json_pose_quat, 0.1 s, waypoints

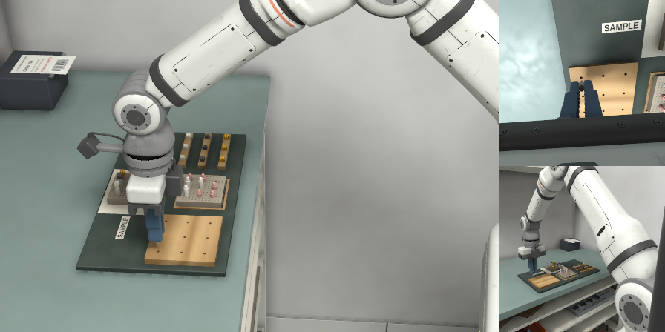R 655 69 63, 1 0 -100, 19 -98 0, 7. Base. Camera 271 876 815, 23 -78 -58, -96 -27 -2
{"arm": {"position": [0.655, 0.069, 0.063], "rotation": [0.000, 0.995, 0.096, 0.005], "gripper": 0.007}, "base": [0.000, 0.000, 0.000]}

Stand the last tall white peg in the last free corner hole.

{"arm": {"position": [0.644, 0.001, 0.085], "rotation": [-0.003, 0.995, 0.096, 0.003], "gripper": 0.004}, "base": [-0.001, 0.000, 0.000]}
